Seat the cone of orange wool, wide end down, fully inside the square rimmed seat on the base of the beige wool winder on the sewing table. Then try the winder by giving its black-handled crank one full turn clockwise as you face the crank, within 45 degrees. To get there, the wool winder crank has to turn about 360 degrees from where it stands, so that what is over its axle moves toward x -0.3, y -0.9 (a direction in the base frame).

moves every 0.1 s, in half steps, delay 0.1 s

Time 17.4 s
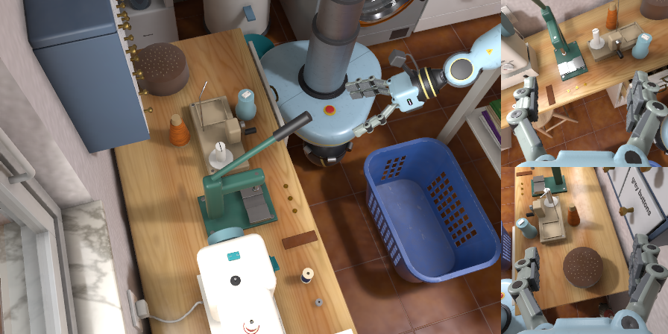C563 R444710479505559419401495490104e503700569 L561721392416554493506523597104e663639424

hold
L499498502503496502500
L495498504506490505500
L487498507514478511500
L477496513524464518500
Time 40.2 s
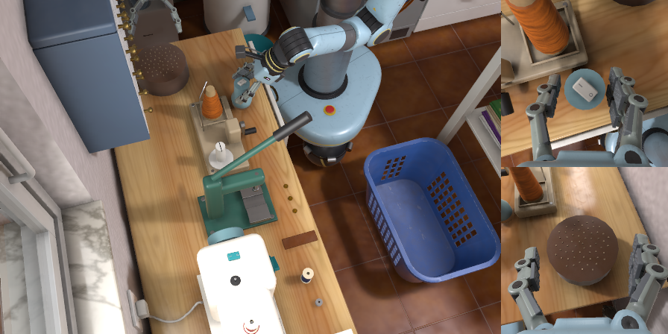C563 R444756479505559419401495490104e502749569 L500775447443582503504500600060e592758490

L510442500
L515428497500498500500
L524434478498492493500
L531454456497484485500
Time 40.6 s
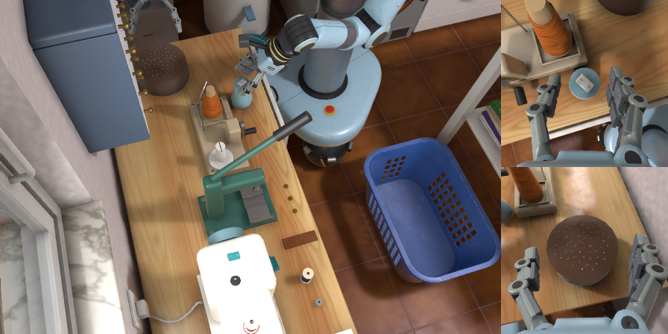C563 R443756479505559419401495490104e502749569 L503764446443582502503500600060e589758487

L534484440496478479500
L531506433495474476491
L531522430494474475500
L530526432493474477482
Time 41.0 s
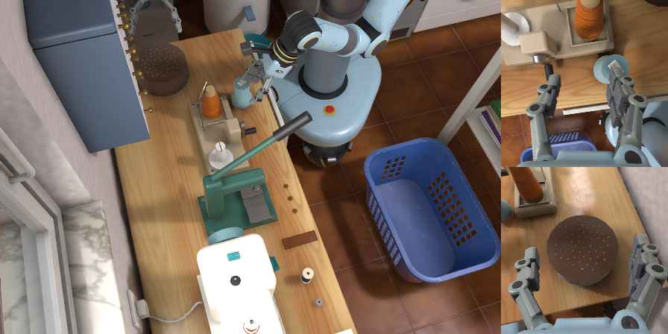C563 R444756479505559419401495490104e502749569 L509761434456589491488504599059e587756477

L525540438493476480500
L516550447493480482491
L509548462495486486500
L504536475496492492500
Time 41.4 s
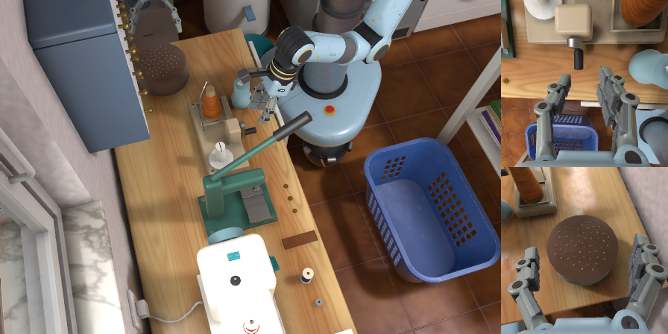C563 R444756479505559419401495490104e502749569 L513770422471594482475510596034e587755472

L502518491
L501506498500498500500
hold
L500500500500500500500
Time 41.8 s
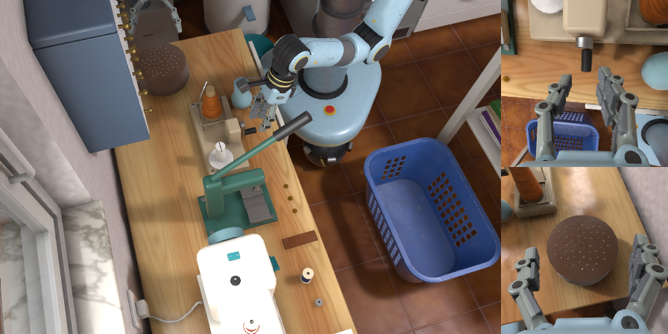C563 R444756479505559419401495490104e502749569 L514773420473594481472512595034e587755471

hold
L496508499
L490522497
L486536495500500500497
L486540495
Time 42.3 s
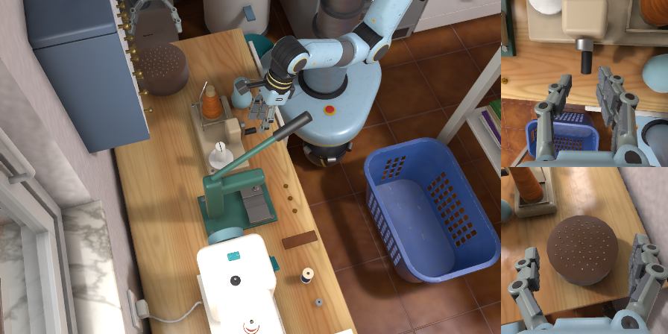C563 R444756479505559419401495490104e502749569 L513776419473594481472512595034e587755472

L489536494500500500496
L491526495
L492516497
hold
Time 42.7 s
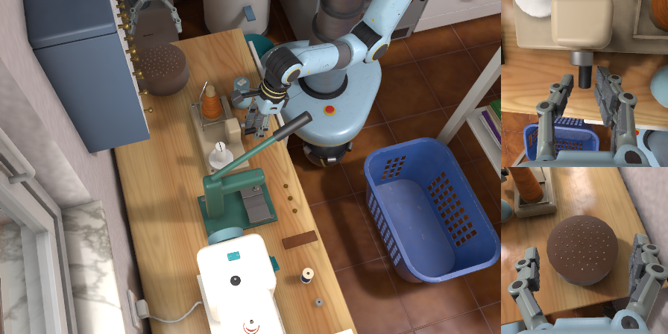C563 R443756479505559419401495490104e502749569 L510783418474595481473512595030e587755472

L500500500
hold
L503498500500500500478
hold
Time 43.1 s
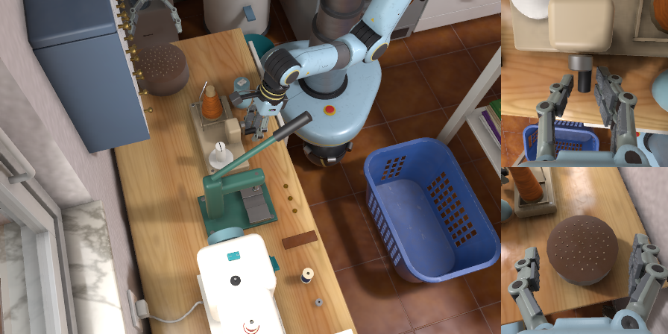C563 R444756479505559419401495490104e502749569 L510784418473594481473512595030e586755472

L500500500
hold
hold
hold
